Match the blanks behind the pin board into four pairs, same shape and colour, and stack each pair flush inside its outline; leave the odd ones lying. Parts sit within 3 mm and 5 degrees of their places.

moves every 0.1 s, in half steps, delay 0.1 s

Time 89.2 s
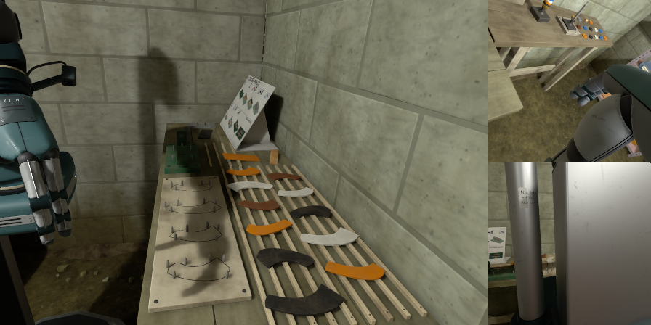C522 R443551329500600501566500425096t515488623i521606624m504606625e366469411

hold
Rm500498500
Ri498500500m500481499
Ri496500500m500456485
Ri495500500m501444462
Ri496500500m502456456
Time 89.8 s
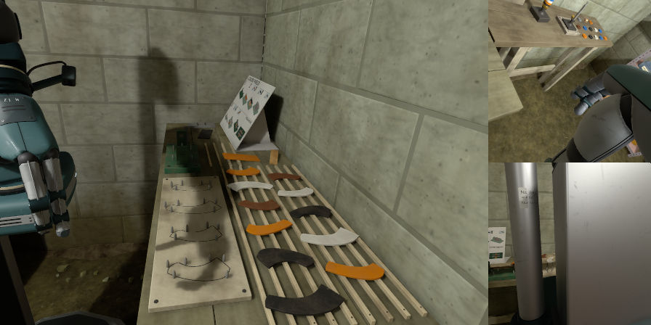C522 R443551329500600501566500425087t515488623i519605624m504575619e366469411

Rm502480467
Rm501495485
Rm501498493
Rm500500495
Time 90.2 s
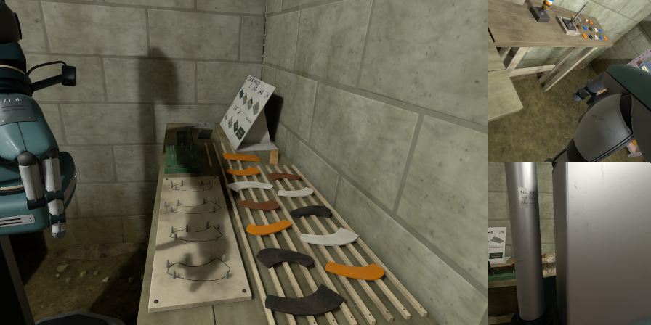C522 R443551329500600501566500425072t515488623i516605624m506544579e366469411

R500494500m500500496
R500480500e500482500
R500464500e500464500
R500458500e500454498
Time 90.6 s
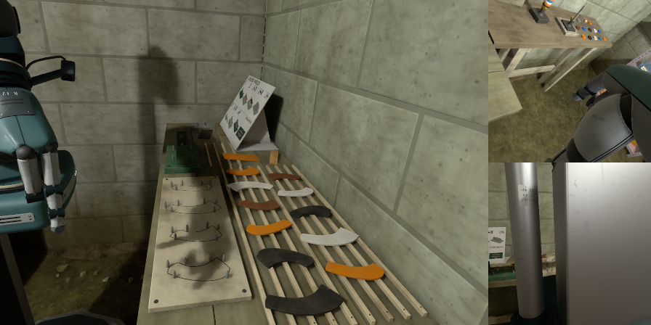C522 R443548329500600500566500425072t515488623i516605624m506544574e365468411

R500464500e502458499
R500478500e500472498
hold
hold
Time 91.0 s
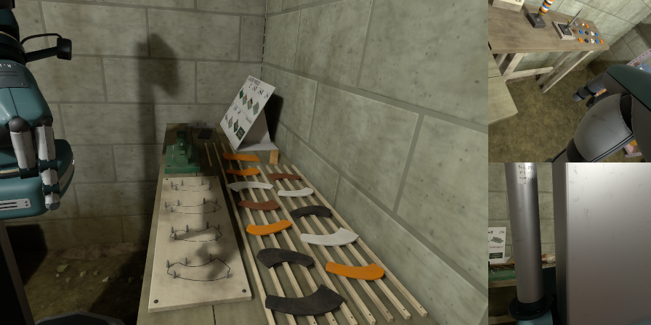C522 R443542329500600501566500425072t515488623i516605624m506544574e366460411

hold
hold
hold
B500500502
B500500507
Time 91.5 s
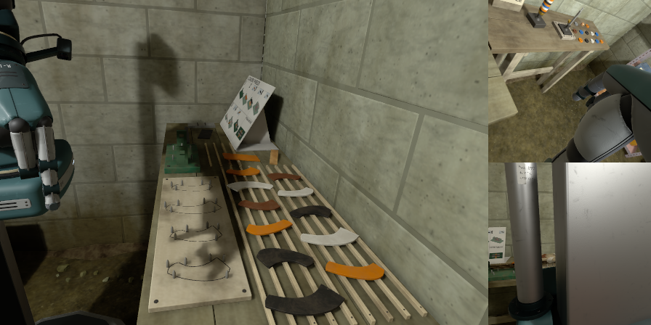C522 R443542329500600501566500425072t515488623i516605624m506544574e366460411

B501500515
B502500523
B502500531
B502500538
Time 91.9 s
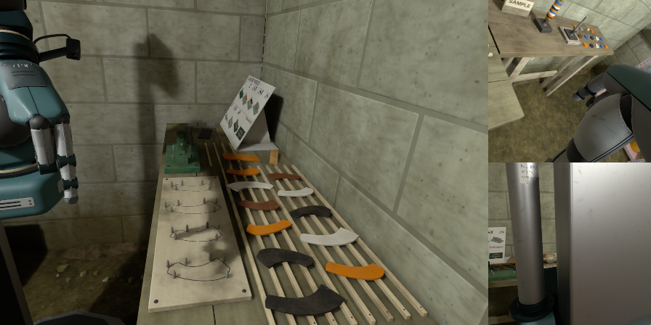C522 R447542333500600501569500428072t515488623i516605624m506544574e365460411

R500500500 B503500545
B504500551
R501500502 B504500557
B504500562
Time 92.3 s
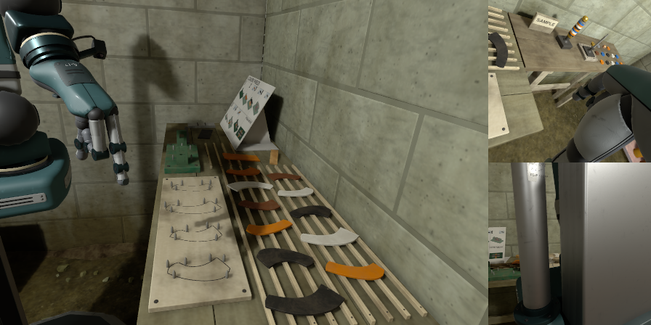C522 R455542346500600501578500438072t515488623i516605624m506544574e364460412

B504500568
B505500573
B505500577
B506500580
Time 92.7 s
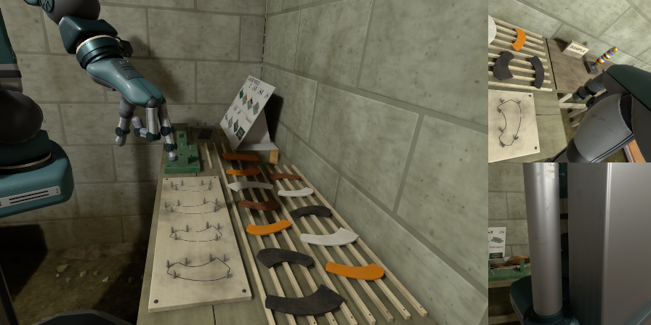C522 R464542366500600501589500454072t515488623i516605624m506544574e362460412

B506500583
B506500586
R501500502 B506500588
B506500589
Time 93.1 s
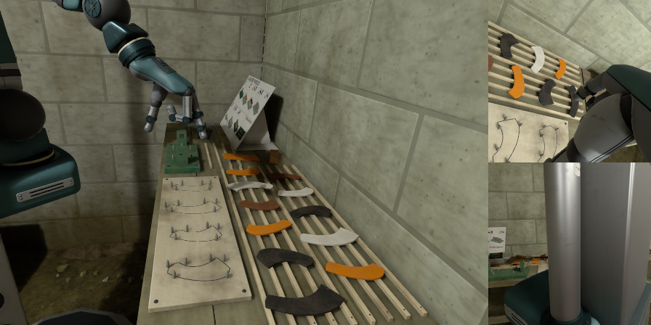C522 R470542392500600501597500477072t515488623i516605624m506544574e360460413

B506500589
B506500588
B506500587
B506500586
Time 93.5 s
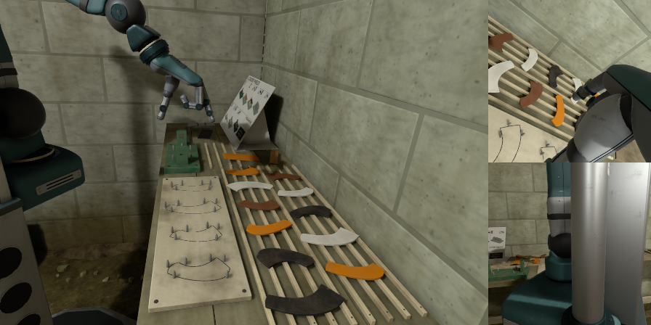C522 R469542421500600501600500502072t515488623i516605624m506544574e357460413

B506500584
B505500580
B505500576
B505500572
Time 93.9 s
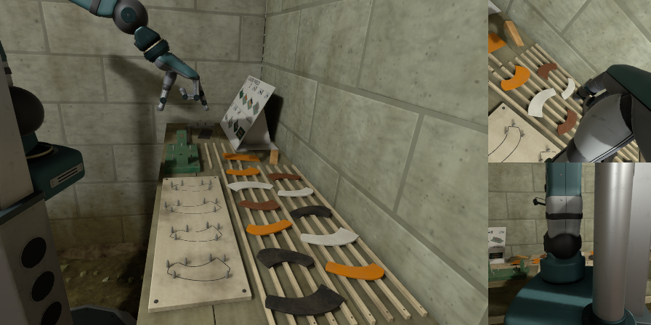C522 R462542446500600501597500526072t515488623i516605624m506544574e355460412

B505500567
R500500500 B504500561
B504500555
B504500549
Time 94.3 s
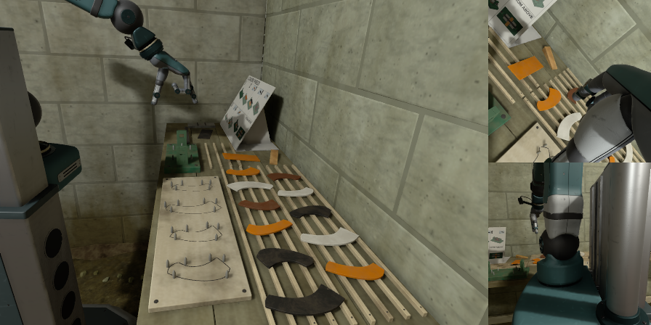C522 R452542464500600501590500544072t515488623i516605624m506544574e353460411

B503500543
B503500536
B502500528
R502500500 B502500520
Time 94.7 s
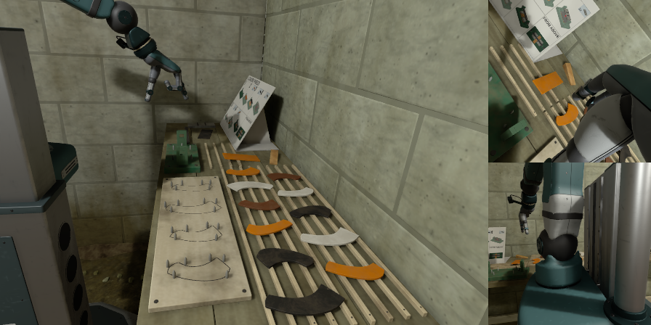C522 R444542475499600501584500554072t515488623i516605624m506544574e352460410

B501500512
hold
hold
hold
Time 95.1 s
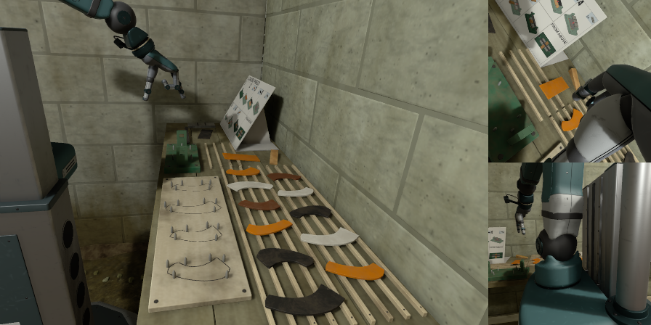C522 R442542478499600500582500557072t515488623i516605624m506544574e352460410

R515508497500504500500t500511501i500484500 B500500500
R535516492500508500500i500483499
R555528486500510500500t500513501i500485496
R569536479500514500500t500510497i500486483
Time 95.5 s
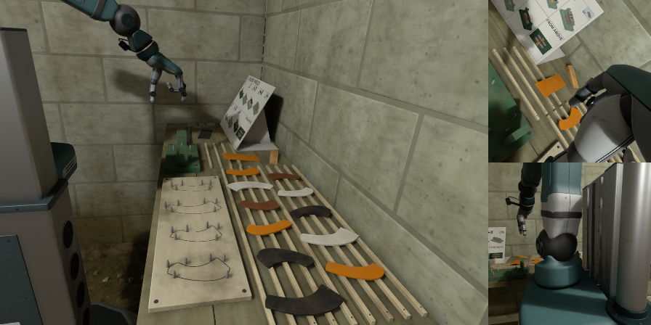C522 R446544477499600501584500554054t515497624i516590624m506544574e354460412

R584546467500518500500t500511491
R598552452500522498500t501513483i500497492
R600558434499524498500t501511489i500501501
R595558420499526498500t500511499i502491496m500500498
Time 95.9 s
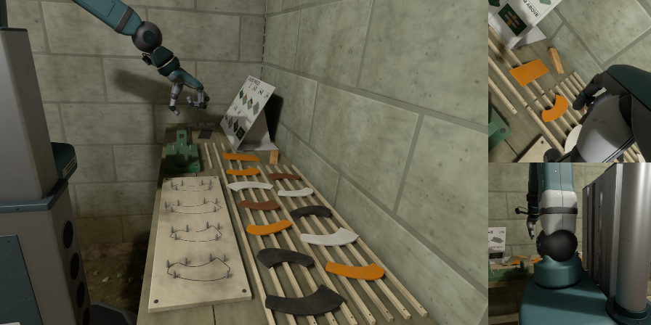C522 R464554470499600501591500541034t516512613i516579610m506544574e367459420

R586554406500528498500t499500499i500498497m500499500
R577550393500528498500t499501499i500498500m500499500
R563542383498528500500t500497494i499505500m500500501
R552534379498528500500
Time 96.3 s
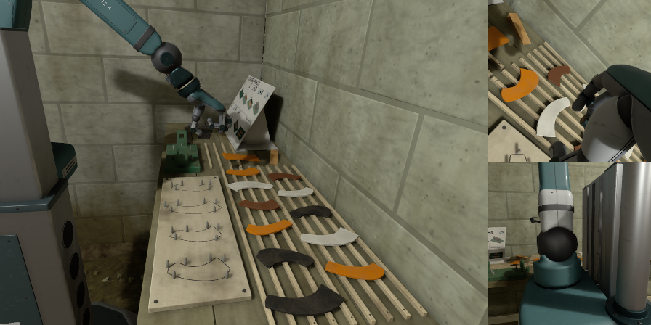C522 R481565451499600500597500523028t516517611i516576609m506543574e383461424

R538524386499526498500
R524514399499524498500
R512506416499518498500
R505502435498514500500
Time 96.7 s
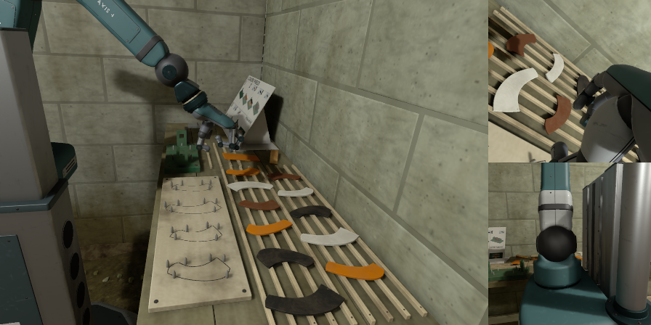C522 R488569431500600501600500505031t516515607i516578608m506544574e390462421

R503502464
R501500486
hold
hold
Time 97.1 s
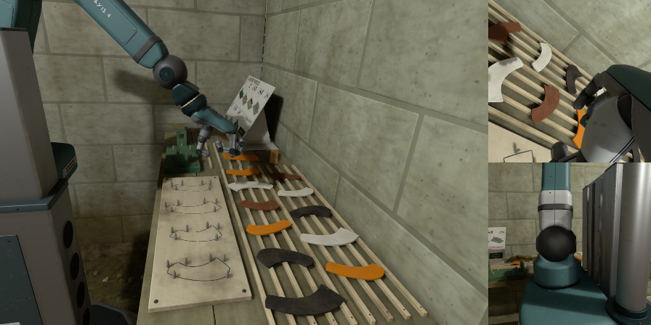C522 R489570425500600500600500501031t516515607i516578608m506544574e391462420

hold
R500500498
hold
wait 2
R501506521496492499500t500501500i500498500
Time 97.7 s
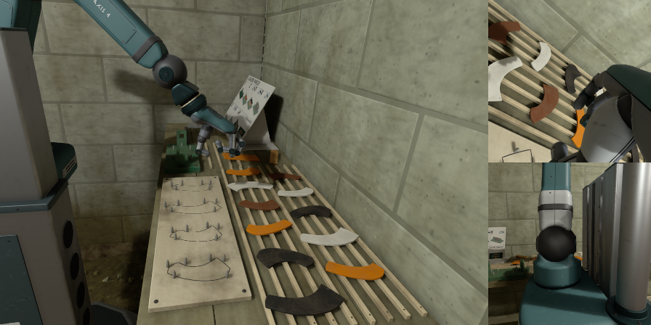C522 R489569424500600500600500501031t516515607i516578608m506544574e391462420

R502514544493480496500t500508499i501492498m500500498
R502522570489468495500t500502500i500498500m500501500
R503526591485460492500t500509498i501492498m500500498
R504532614484452490500t500499499i499502501m500500501
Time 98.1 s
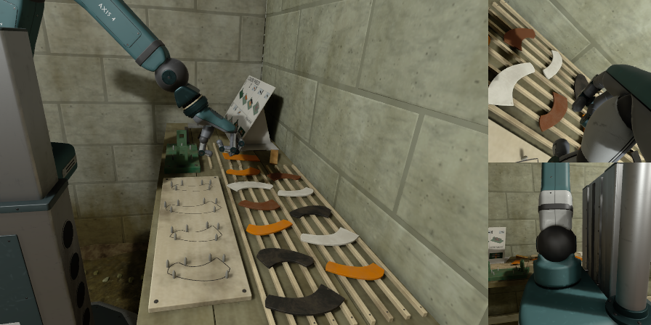C522 R489572432502600495599498514024t516520607i517573607m506544573e392463421

R502538630480444489500i500501501
R502538638480442487500
R501538640481442485500
R501540640481444483500
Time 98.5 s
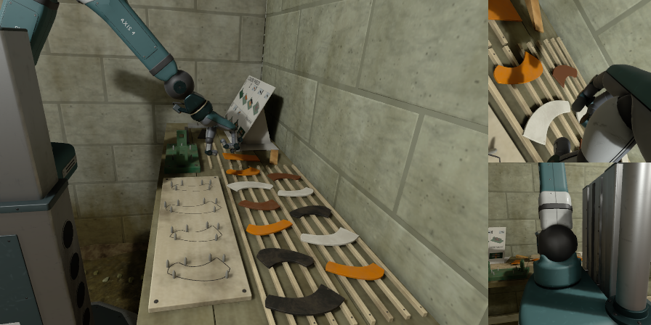C522 R490579455514598484587496550025t516519606i516574608m506544574e399466429

R501540640482446481500
R501540640482448481500
R500538638484450482500
R497534625486456482500
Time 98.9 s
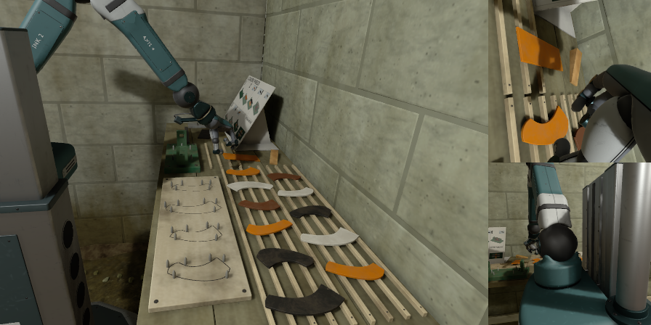C522 R492587483532592480560496580025t516519606i517574608m506544574e407473441

R498530604490464483500
R497522580493472488500
R499516557494480490500
R498508534
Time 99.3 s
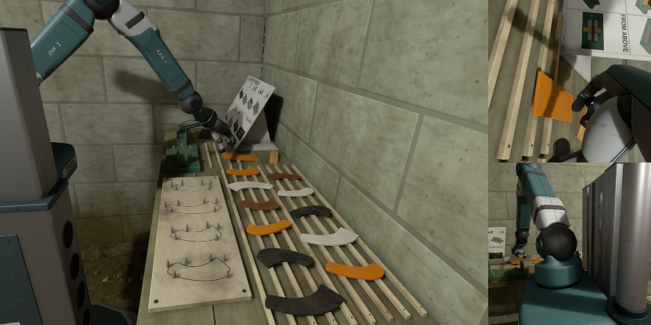C522 R492593504547586482537499593025t516519606i517574608m506544574e412480452

hold
hold
R498500501500500500500
hold
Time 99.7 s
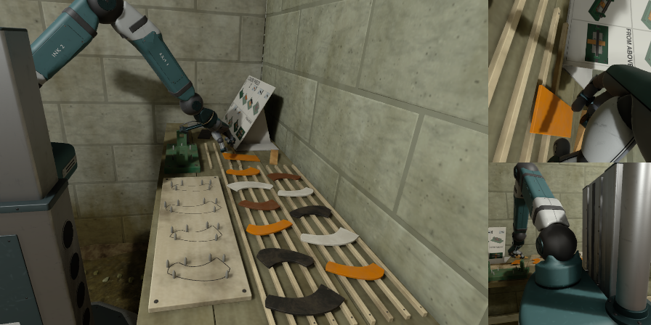C522 R492594508550585484533499594025t516519606i517574608m506544574e412482454

B494500500
B484500500
R501498496 B472500499
B462500498
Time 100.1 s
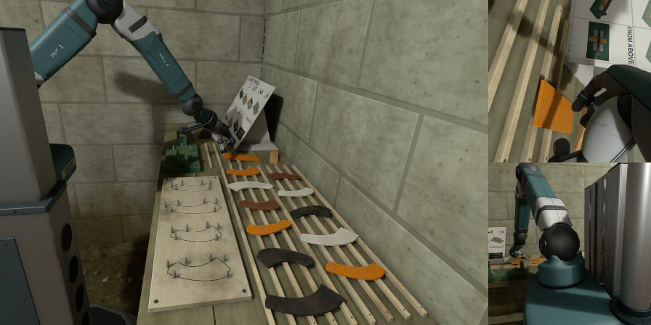C522 R493594505550585484532499595025t516519606i517574608m506544574e413482451

B452500497
B444500496
B437500496
B433500496
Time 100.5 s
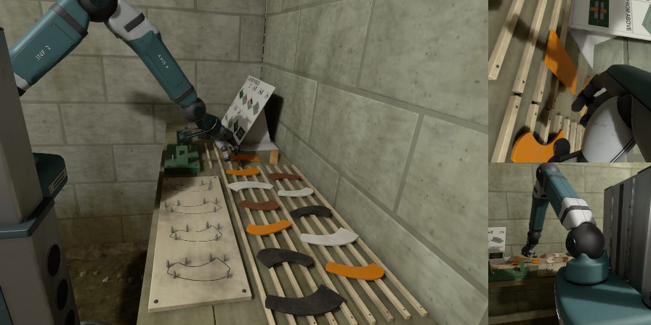C522 R498594483550585483533499594025t516519606i517574608m506544574e417482433

B431500497
B431500497
B432500497
B436501497
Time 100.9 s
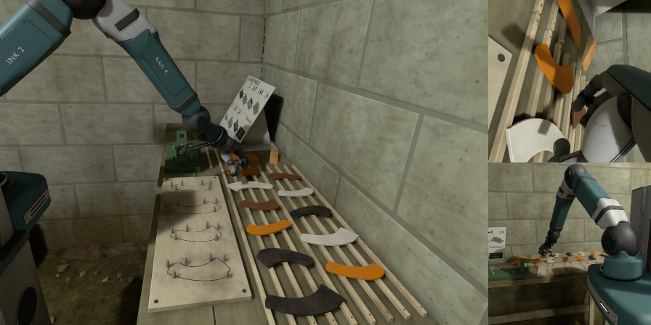C522 R505594454550585483534499594025t516519606i517574608m506544574e424482405

B442501497
B450500499
B458500501
B469500500
